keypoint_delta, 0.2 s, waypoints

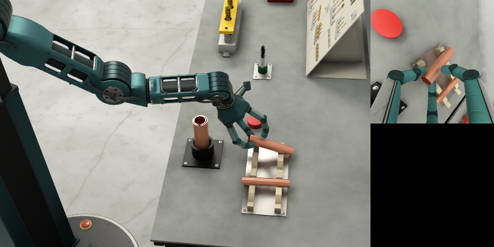R 92 1241 1157, 51 84 -19, 30 -38 -87, 34, tips 0 -24 152, 25 15 151, -19 11 152. Base. Camera 1308, -6 71 70, 100 8 0

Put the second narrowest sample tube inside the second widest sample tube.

R509482502505495487496506512t500503499i502500500m503497499
